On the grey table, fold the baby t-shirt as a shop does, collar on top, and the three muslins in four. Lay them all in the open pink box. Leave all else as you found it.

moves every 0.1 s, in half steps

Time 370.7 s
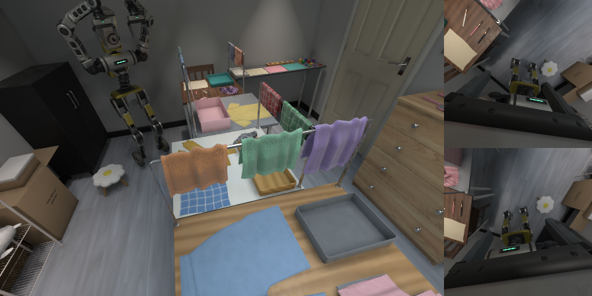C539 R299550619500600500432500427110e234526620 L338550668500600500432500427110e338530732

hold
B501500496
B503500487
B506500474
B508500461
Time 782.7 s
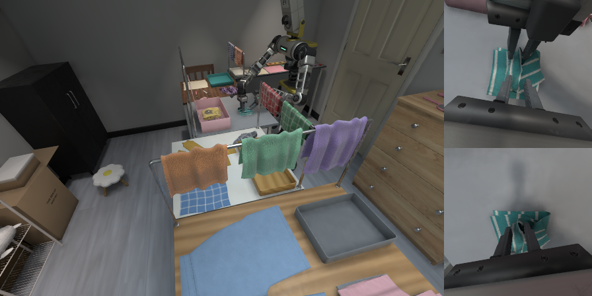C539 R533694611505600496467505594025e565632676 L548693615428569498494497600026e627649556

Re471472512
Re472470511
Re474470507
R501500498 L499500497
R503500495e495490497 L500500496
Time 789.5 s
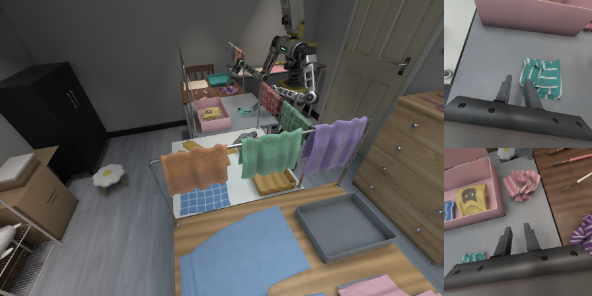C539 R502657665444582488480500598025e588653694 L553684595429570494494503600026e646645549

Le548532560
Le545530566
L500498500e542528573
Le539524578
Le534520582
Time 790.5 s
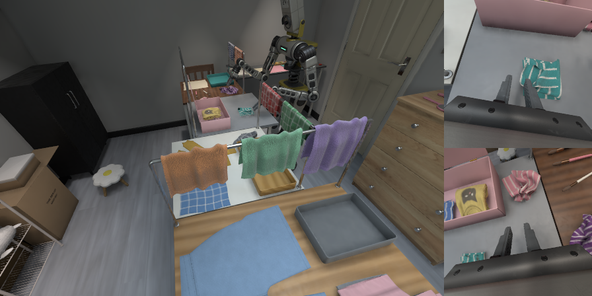C539 R502657665444582488480500598025e588654694 L553684594428570494494503600026e662656583

hold
L499500502499500497494
L496500504499500493500
L492500507502500487494
L488500510504500484500
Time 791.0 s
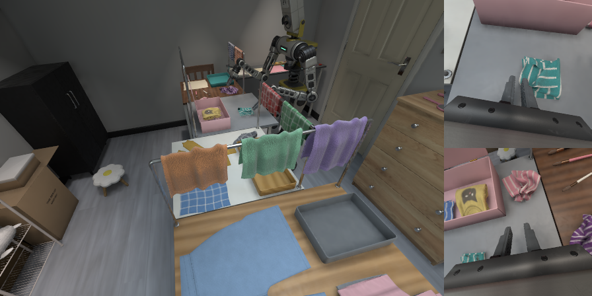C539 R502657665444582488480500598025e588654694 L552684595432573494494503600014e659657583

L484502514505502478495
L481504515503502472500
L480504517503502472500
L480504517503502472500
L480504517502504470500
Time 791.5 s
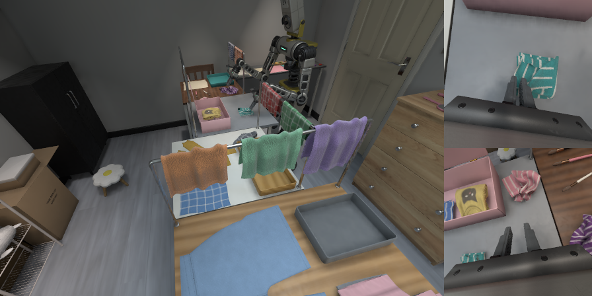C539 R502657665444582488480500598025e588654694 L547685599452587497496501600008e641660586

L480504517502504470500
L478506516501504471503
L476508517501504471503
L476512517499506470503
L479514514499506470497
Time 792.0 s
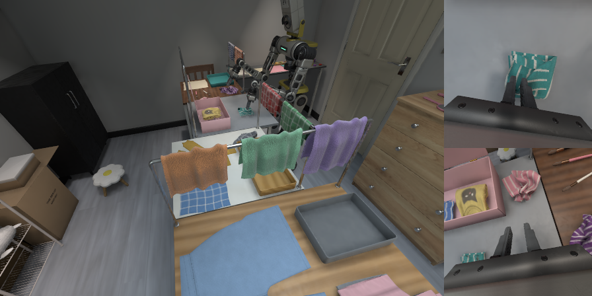C539 R502657665444582488480500598025e588654694 L541687604479598500501501600011e619657590

L486518511499506475500
L489522508500506478500
L493530505500504482500
L496536503499502488500
L500532500499502493500
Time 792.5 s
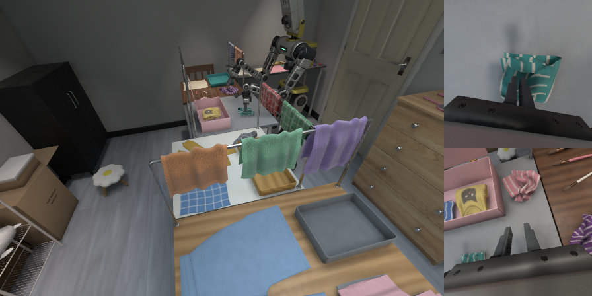C539 R502657665444582488480500598025e588654694 L538694606498600500505500600006e609653593

L500520500500502496504
L498508499499500497504
L498502499500500500497
L500500500
hold
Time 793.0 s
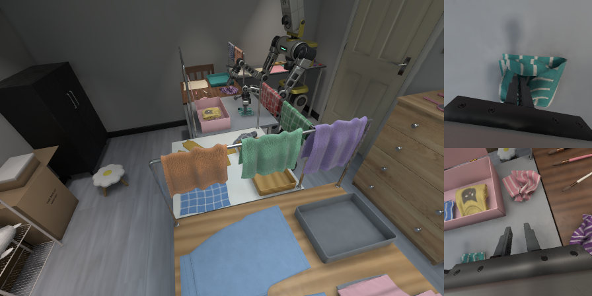C539 R502657665444582488480500598025e588654694 L538697606500600500506500600004e608653593

hold
hold
L498500499
L494500499
L486500497
L481500497
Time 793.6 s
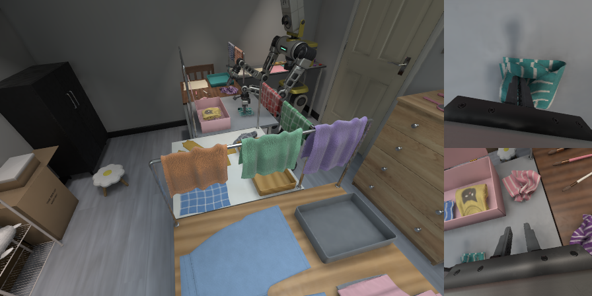C539 R502657665444582488480500598025e588654694 L536697605500600500506500600004e607652593

L477502497
L472500497499500502500
L471498496499500502497
L471498496500500504500
L471496496502500505505
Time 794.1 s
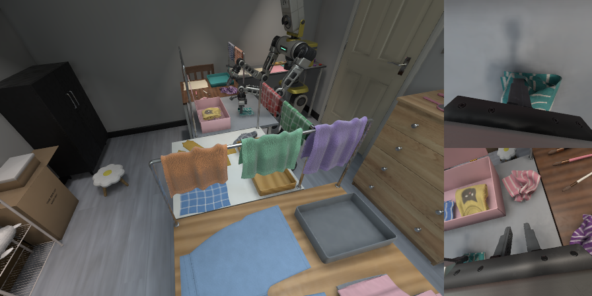C539 R502657665444582488480500598025e588654694 L528697604498600500506501600000e601649593

L472494497501502507506
L476488499501504507500
L479482501501508507500
L487478503501510507500
L496476503501510507500
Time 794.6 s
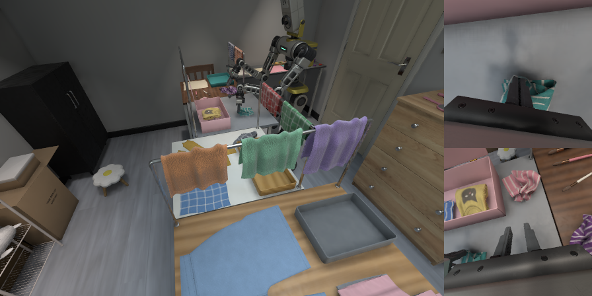C539 R502657665444582488480500598025e588654694 L523692605491600501513500599002e598647592

L504476506501510507500
L505474507499512506500
L507476508500512504500
L508478506501510503500
L507484504501506503500
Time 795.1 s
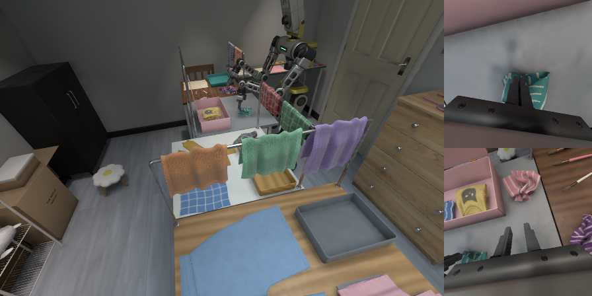C539 R502657665444582488480500598025e588654694 L525686606487599502522501597002e600649591

L505490503
L504496502500502500500
hold
hold
L500500500500502500524
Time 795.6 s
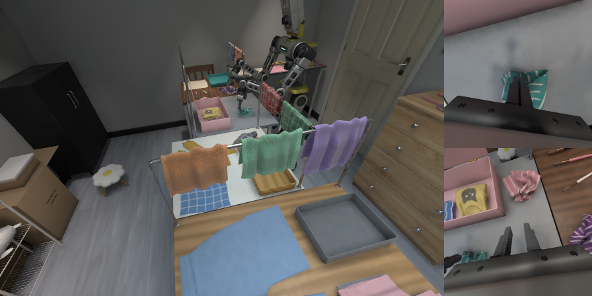C539 R502657665444582488480500598025e588654694 L525685607486599502524501597002e601649591

L501500498500504500500
L504500497500506500500
L508502497498510499500
L511502496498516499500
L513502493499520497500
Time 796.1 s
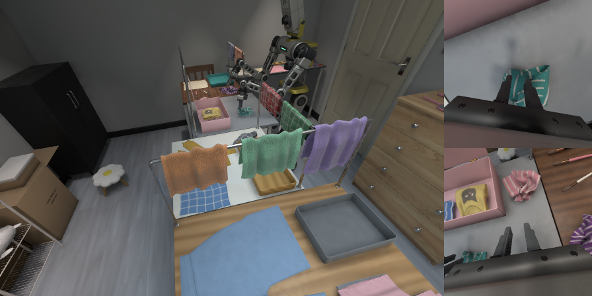C539 R502657666444582488480500598025e588654694 L527685606487599503534502594026e602650589

L515504492497522496500
L517504493496524498500
L515502492496524498500
L515502492496524498500
L515502492496524498500
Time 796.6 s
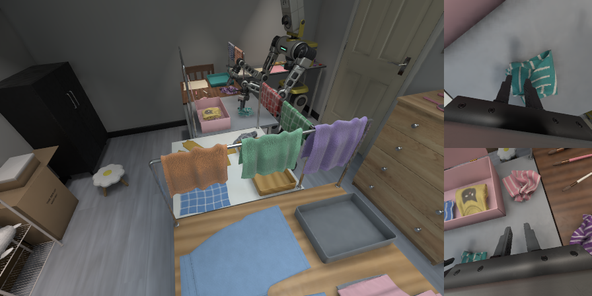C539 R502657665444582488480500598025e588654694 L532686604490599502554504584026e604650584

L517504493497524496500
L517504493499524497500
L518502491498526499500
L517502493496526498500
L515504492496524498500
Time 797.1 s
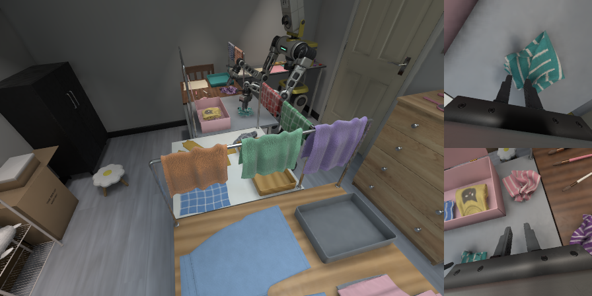C539 R502657665444582488480500598025e588654694 L536687602493600502573504568026e607651579

L515502492496524498500
L515502492497524496500
L517502493497524496500
L515502492496524498500
L515504492498524499500
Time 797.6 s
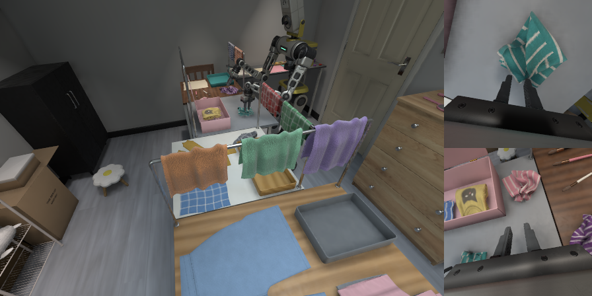C539 R502657665444582488480500598025e588654694 L541688599495600500587504549026e609650574

L517504493498524499500
L515504492496522498500
L514502494497520496500
L511502496499516497500
L508502497498514499500
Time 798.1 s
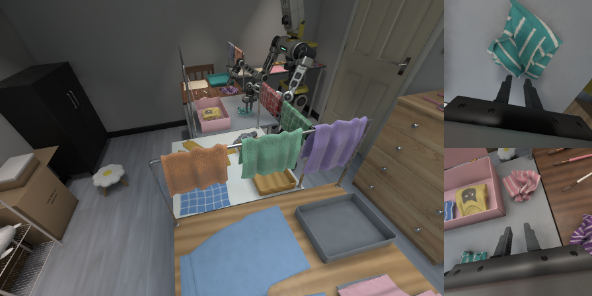C539 R502657665444582488480500598025e588654694 L544688598496600499595504532026e611650570

L506502496498510499500
L504500497
hold
L500500500500500500500
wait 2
L500506500500504500500
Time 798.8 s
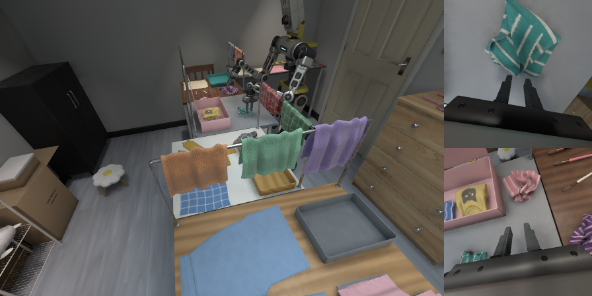C539 R502657665444582488480500598025e588654694 L545689597497600499596504528026e611650569

L502514501501508498500
L503522504501510498500
L503524504499512497500
L504526502499514497500
L501526503501514498500
